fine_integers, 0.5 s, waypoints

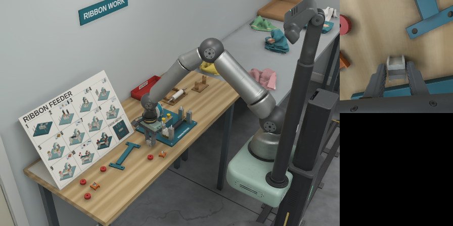R 539 186 26, 0 0 -100, 99 -13 0, 31. Base. Camera -328 1265 1174, 47 -67 -58, -81 -58 1
53932,18568,2641,23592,20740,-31,3115,0,0,0

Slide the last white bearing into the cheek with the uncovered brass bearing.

53935,18541,2530,23598,20709,11,1914,3,-2,0
